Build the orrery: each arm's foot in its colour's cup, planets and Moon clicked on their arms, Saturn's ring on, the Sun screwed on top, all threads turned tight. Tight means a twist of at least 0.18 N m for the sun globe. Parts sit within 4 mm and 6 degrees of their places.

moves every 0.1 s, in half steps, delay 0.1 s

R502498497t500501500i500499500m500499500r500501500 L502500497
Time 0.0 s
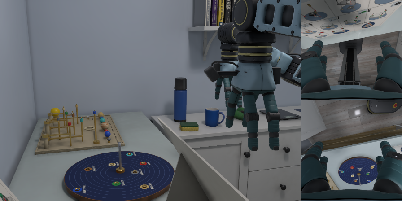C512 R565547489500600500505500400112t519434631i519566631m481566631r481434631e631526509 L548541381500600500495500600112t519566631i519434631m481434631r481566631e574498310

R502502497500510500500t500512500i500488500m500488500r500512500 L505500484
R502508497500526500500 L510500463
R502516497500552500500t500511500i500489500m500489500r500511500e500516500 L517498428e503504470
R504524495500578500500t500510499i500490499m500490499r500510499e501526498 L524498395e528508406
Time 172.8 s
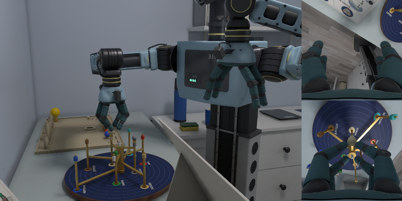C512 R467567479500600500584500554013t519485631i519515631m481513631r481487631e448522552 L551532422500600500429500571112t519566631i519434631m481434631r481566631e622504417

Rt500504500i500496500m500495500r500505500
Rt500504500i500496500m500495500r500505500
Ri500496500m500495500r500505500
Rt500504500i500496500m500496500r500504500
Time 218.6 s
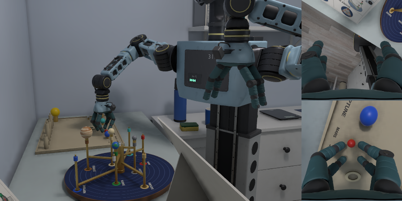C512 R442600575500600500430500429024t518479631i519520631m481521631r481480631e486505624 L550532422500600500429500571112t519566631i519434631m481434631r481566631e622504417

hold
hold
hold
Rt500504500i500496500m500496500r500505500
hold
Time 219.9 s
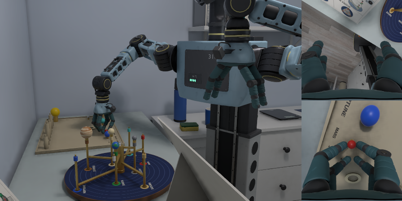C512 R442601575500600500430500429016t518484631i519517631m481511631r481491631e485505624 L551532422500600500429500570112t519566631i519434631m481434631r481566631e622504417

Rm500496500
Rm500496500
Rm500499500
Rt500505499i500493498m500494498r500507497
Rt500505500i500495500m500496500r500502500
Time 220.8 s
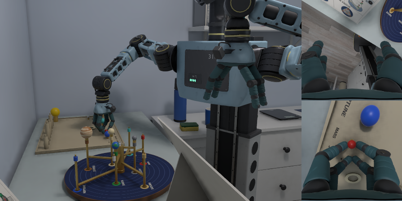C512 R442601575500600500430500429013t518486631i519515631m481507632r481495632e485505624 L551532422500600500429500571112t519566631i519434631m481434631r481566631e622504417

R503486500i500484493
R501468498t500510495i500484493m500483491r500518490e514500505
R500438493500498500500t500510496e523498510
R501412478500492500500r500518491
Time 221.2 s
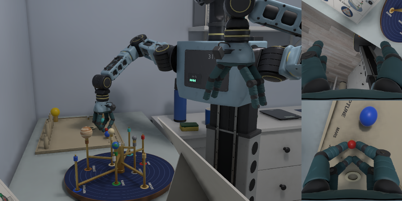C512 R442599575500600500430500429011t518487630i519514631m481506631r481496631e486505624 L551532422500600500429500570112t519566631i519434631m481434631r481566631e622504417

R499410444500480500500
R498422406500466500500
R500444370500452500500
R506460349501444498500
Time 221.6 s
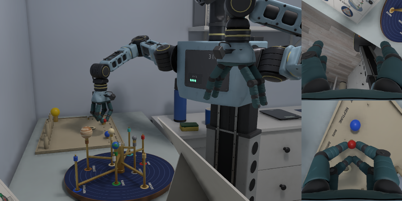C512 R442585565500600500439500421011t518487630i519514631m481506631r481496631e486506624 L551532422500600500429500570112t519566631i519434631m481434631r481566631e622504416

R517468338498438499500
R529470334498436499500
R542470337498434499500
R554470341498432499500
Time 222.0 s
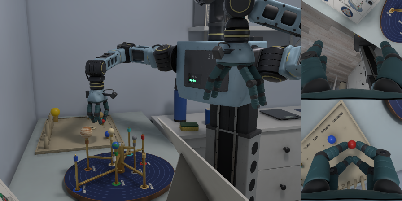C512 R444580539500600501469501405011t518487630i519514631m481506631r481496632e469514614 L550532422500600500429500571112t519566631i519434631m481434631r481566631e622504416

R568470346499430502500e416548369
R579470352497430500500
R593470360497432500500
R604470368498432499500
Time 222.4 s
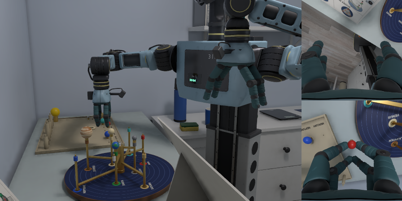C512 R454575514500600501507501400011t518487630i519514631m481506631r481496632e454522593 L551532422500600500429500571112t519566631i519434631m481434631r481566631e622504417

R615472376498434499500
R624472385498436499500
R623474400497440500500e498506353
R618476416498446499500
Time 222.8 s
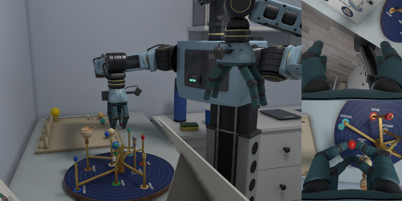C512 R472571494500600501543501410011t518487630i519514631m481506631r481496632e448527568 L551532422500600500429500571112t519566631i519434631m481434631r481566631e622504417

R598482436498458499500
R574486455498470499500
R545492476498482499500
hold
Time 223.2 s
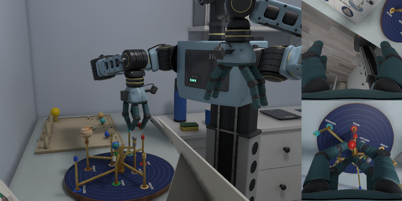C512 R487568482500600501563501422011t518487630i519514631m481506631r481496632e449527549 L551532422500600500429500571112t519566631i519434631m481434631r481566631e622504417

hold
hold
hold
hold
hold
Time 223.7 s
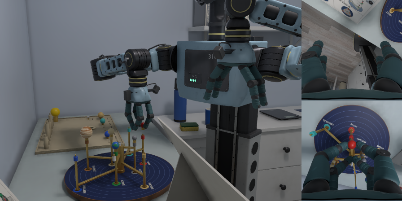C512 R489568482500600500565500424011t518487630i519514631m481506631r481496632e450527546 L551532422500600500429500570112t519566631i519434631m481434631r481566631e622504417

hold
Rt500509497i500483492
R498500503
hold
hold
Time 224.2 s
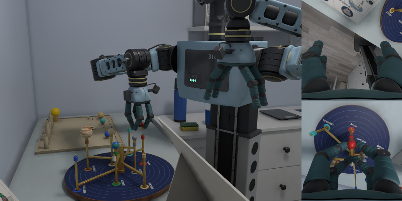C512 R488568482500600500565500424011t518486630i519514630m481506631r481496632e450527546 L551532422500600500429500570112t519566631i519434631m481434631r481566631e622504417

hold
hold
R502508504
R502514504
R502518504
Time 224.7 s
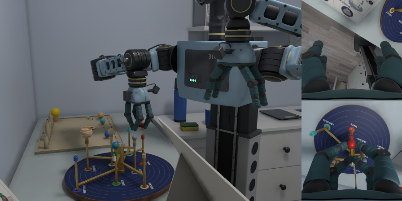C512 R488568482500600500565500424011t518486631i519514630m481506631r481496632e450527546 L551532422500600500429500571112t519566631i519434631m481434631r481566631e622504417

R500516503
R500514503
R500512503
R500510503
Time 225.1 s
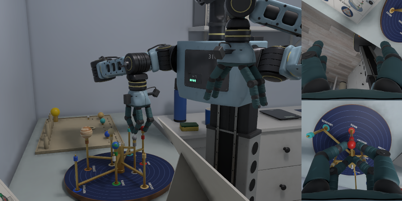C512 R488571482500600500565500424011t518486631i519514630m481506631r481496632e450528547 L551532422500600500429500571112t519566631i519434631m481434631r481566631e622504417

hold
R500504503
Ri499484493
hold
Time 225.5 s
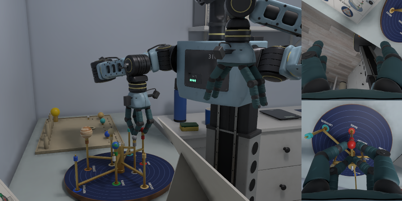C512 R488572482500600500565500424011t518486631i519514630m481506631r481496632e450529547 L551532422500600500429500571112t519566631i519434631m481434631r481566631e622504417

hold
Rt500508497i499488495m500487494r500513493
Rt500503499i500496499m500496498r500505498
Rt500499500i500501500m500501500r500499500
Rt500497500i500503500m500503500r500497500
Rt500495500i500505500m500505500r500495500
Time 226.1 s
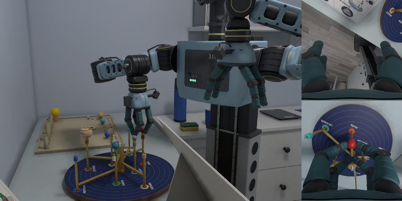C512 R488573482500600500565500424013t518486631i519515631m481508631r481495632e450529547 L551532422500600500429500571112t519566631i519434631m481434631r481566631e622504417

Rt500492500i500508500m500511499r500486499
Rt500495500i500505500
Rt500499500i500501500
R502498501m500504500
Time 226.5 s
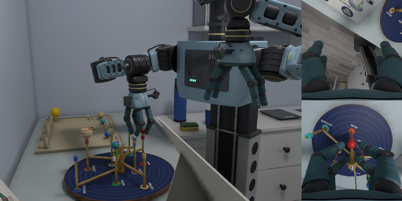C512 R488573482500600500565500424027t518478631i519521631m481516631r481485631e450529547 L551532422500600500429500571112t519566631i519434631m481434631r481566631e622504417

R502488501
R502480501
R500474503
R500476503499500502500
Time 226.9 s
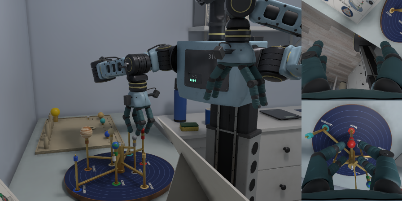C512 R488571482500600500565500424024t518480631i519520631m481520631r481480631e450529547 L551532422500600500429500570112t519566631i519434631m481434631r481566631e622504417

R500484503
hold
hold
hold
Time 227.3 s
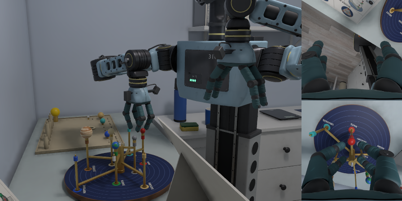C512 R488568482500600500565500424024t518480631i519520631m481520631r481480631e450527546 L551532422500600500429500571112t519566631i519434631m481434631r481566631e622504417

Rt500504500i500496500m500496500r500505500
hold
Rt500504500i500496500m500495500
Rt500504500i500496500m500495500r500505500
Rt500504500i500496500m500496500r500505500
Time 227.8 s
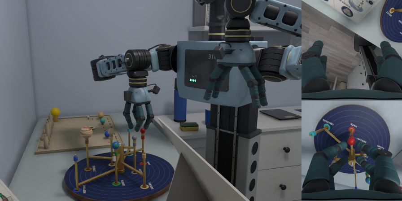C512 R488568482500600500565500424016t518484631i519516631m481516631r481485631e450527546 L551532422500600500429500571112t519566631i519434631m481434631r481566631e622504417

Rt500504500i500496500m500496500r500505500
Rt500504500i500496500m500495500r500505500
Rt500504500i500496500r500505500
Rt500504500i500496500m500495500r500505500
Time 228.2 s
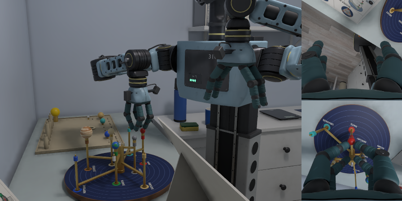C512 R488568482500600500565500424007t518489631i519512631m481511631r481490631e450527546 L551532422500600500429500571112t519566631i519434631m481434631r481566631e622504417

Rt500504500i500496500m500495500r500505500
Rt501504500i500496500m500495500
Rt501504500i500496500
Rt500501500i500498500m500499499r500502499
R500506503t500507497i500488495m500487494r500514494
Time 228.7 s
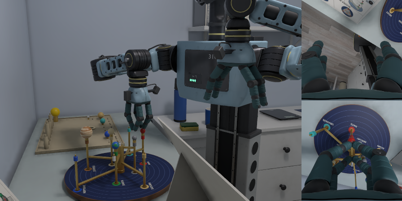C512 R488568482500600500565500424000t519494631i519508631m481507632r481493632e450527546 L551532422500600500429500571112t519566631i519434631m481434631r481566631e622504417

R500512503t500511494i500483491m500481490r500520490
R500516503t500513493i500480489m500478488r500522488
R500516503t500506497i500491495m500488494r500512494
R500518503t500504498i500493497m500491496r500509496
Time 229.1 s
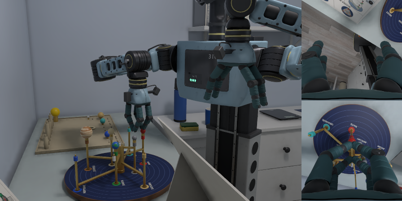C512 R488569482500600500565500424000t519495630i519506630m481506631r481495631e450528547 L551532422500600500429500571112t519566631i519434631m481434631r481566631e622504417

R498522503
Rt500504499
R498522503
hold
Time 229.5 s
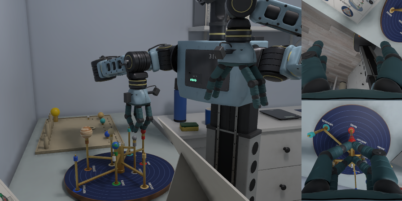C512 R488570482501600500565500424000t519495630i519507630m481506631r481495631e450528547 L551532422500600500429500570112t519566631i519434631m481434631r481566631e622504417

hold
R498500503
R496478505t500498500i500499499m500497498r500502498
R487450510499502502500t500488502i500510501m500510500r500489500e493468510
R475428524499506502500t500481501i500518501m500518500r500481500e487446528
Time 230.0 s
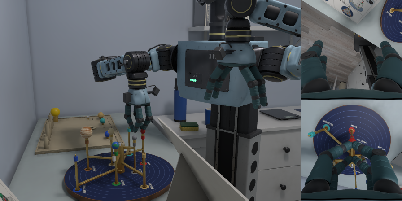C512 R488569482501600501565500424000t519494630i519507630m481507631r481495631e450528547 L551533422500600500429500570112t519566631i519434631m481434631r481566631e622504417

R447440548499516502500t500483501i500518501m500518500r500482500e482448564
R417470570500524500500i500512500r500487500e483468600
R393500592500532500500
R379520604500536500500i500502500
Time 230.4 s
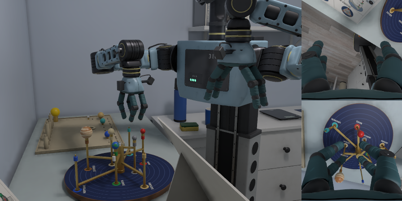C512 R481560488500600500559500419032t519476631i519524631m481523631r481477631e447521555 L551532422500600500429500571112t519566631i519434631m481434631r481566631e622504417

R379530614502540501500
R383534622502542501500
R391534628502542501500
R398534633502542501500
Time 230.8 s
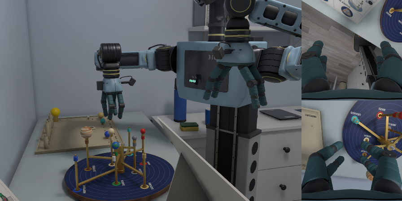C512 R462564505501600499541499409035t519475631i519526631m481526631r481474631e449521580 L551532422500600500429500570112t519566631i519434631m481434631r481566631e622504417

R404536638502542501500
R410536643502544501500
R418536649502544501500
R428536653502544501500
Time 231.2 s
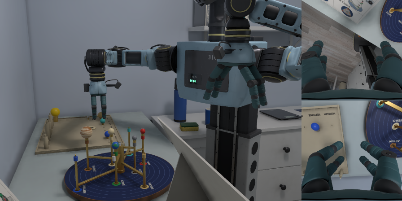C512 R446570527501600499518499402035t519475631i519526631m481526631r481474631e459518603 L551532422500600500429500570112t519566631i519434631m481434631r481566631e622504417

R437536658502544501500
R446534659502542501500
R456534662502542501500
R465534664502542501500
